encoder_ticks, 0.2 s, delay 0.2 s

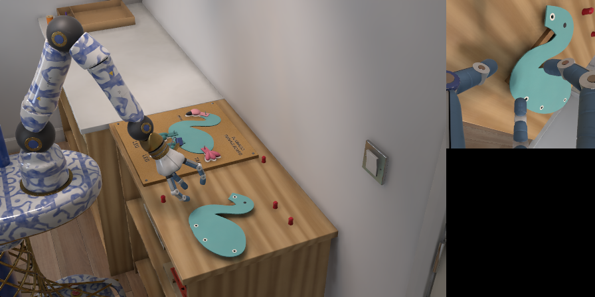R joints 14 18 -16 135 -50 -7 96, 459 -212 86, 48 -23 -85, 20 -91 36, 63, tips 0 -40 147, 34 20 146, -34 19 146. Torso joints 519. Base. Camera 45 -1510 1151, 31 77 -56, 92 -38 -2
2212,2254,1871,3584,1478,1966,3146,63,0,-40,147,34,20,146,-34,19,146,519,0,0,2048

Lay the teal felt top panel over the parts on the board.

2635,2298,2308,3502,1325,2144,3175,63,0,-40,147,35,20,146,-34,19,146,519,0,0,2048
